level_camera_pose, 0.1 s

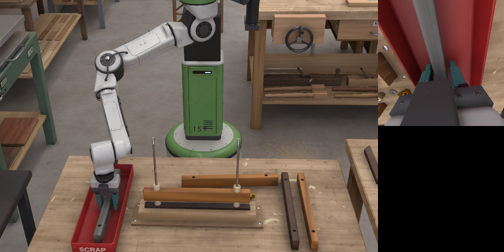R -314 1207 1424, 0 100 0, -100 0 6, 43. Base. Camera 1967, -1 53 85, 100 2 0
R422802606500600500400500506043 B500500500

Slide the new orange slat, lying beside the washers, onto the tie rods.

R422801606
